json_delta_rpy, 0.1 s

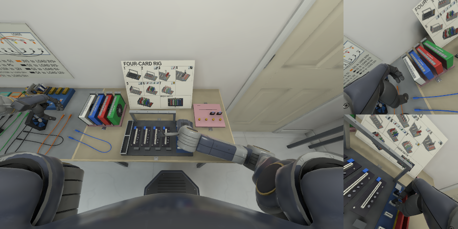R 354 -44 69, -1 1 -100, 100 -3 -1, 0, tips 15 38 124, 16 55 126, 6 45 63, -10 43 56, -22 41 51. L 391 532 208, 0 0 -100, -100 0 0, 37, tips 15 -21 124, 24 -73 125, 7 -73 125, -10 -40 66, -22 -39 60. Base. Head 0 57. Camera 102 2 647, 54 0 -84, 0 -100 0

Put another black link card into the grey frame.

{}
